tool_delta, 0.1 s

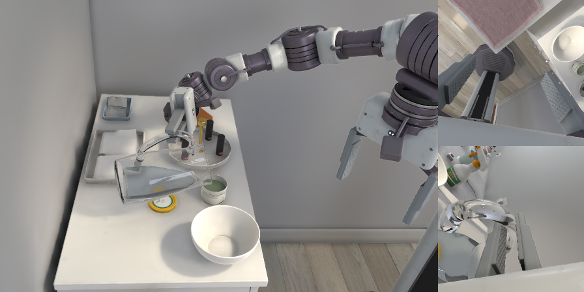R -52 567 765, -21 2 -98, -17 -99 2, 15. L 277 409 461, 0 100 0, -67 0 74, 104. Camera 771, 6 60 80, 99 -10 0

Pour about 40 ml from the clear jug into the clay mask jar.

R504505498497500496485 L500499500500500500500
